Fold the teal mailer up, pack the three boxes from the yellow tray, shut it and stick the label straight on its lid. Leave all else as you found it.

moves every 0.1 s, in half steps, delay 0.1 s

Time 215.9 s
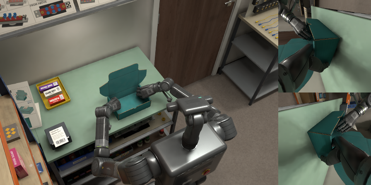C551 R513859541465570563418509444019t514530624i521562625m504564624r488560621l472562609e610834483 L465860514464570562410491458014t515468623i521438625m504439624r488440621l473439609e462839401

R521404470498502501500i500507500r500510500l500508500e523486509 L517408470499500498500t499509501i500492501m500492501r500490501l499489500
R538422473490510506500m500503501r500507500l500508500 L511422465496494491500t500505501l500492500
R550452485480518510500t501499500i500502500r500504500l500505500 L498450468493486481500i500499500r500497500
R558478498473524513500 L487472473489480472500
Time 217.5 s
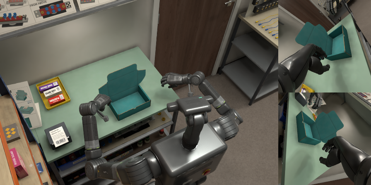C551 R554838537467589530408462511028t515526624i521568625m504568625r487569622l472571609e641834471 L458838493500596529447525419028t515475624i521432625m504432625r487431621l472429609e455836397

R560482502473528513500e530502473 L483482473486478471500e498500497
R560484502471528514500 L488486481493486481500
R557484499474526515500
R538490500482516509500
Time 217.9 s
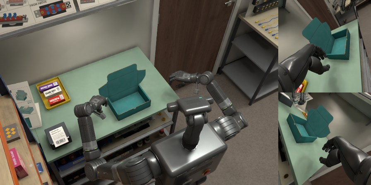C551 R565836537463591520416458535028t515526624i521568625m504568625r487569622l472571609e647834466 L456836490511597523459526413028t515475624i521432625m504432625r487431621l472429609e455836396

R518494498
hold
hold
hold
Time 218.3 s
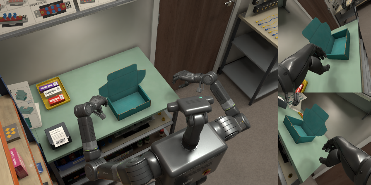C551 R567835537462591518418458539028t515526624i521568625m504568625r487569622l472571609e648834465 L456836490511597523459526413028t515475624i521432625m504432625r487431621l472429609e455836396

R499498498
hold
R501496497
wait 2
R501498497
